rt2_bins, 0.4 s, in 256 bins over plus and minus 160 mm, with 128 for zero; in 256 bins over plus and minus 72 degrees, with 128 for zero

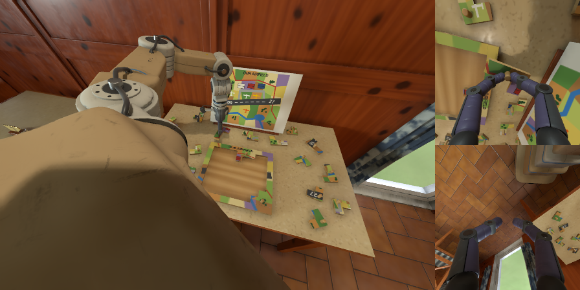R 320 -341 319, 0 0 -100, 0 100 0, 18, tips 0 -17 146, 0 17 147. L 331 509 83, 0 0 -100, 48 88 0, 7, tips 0 12 145, 0 -11 146. Base. Head 59 51. Camera 57 66 614, 32 54 -78, 86 -51 0

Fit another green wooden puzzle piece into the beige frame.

0 128 128 128 128 128 128 219 128 128 128 128 128 128 125 90 127 128 128 53 255 128 128 128 128 128 128 128 128 128 128 128
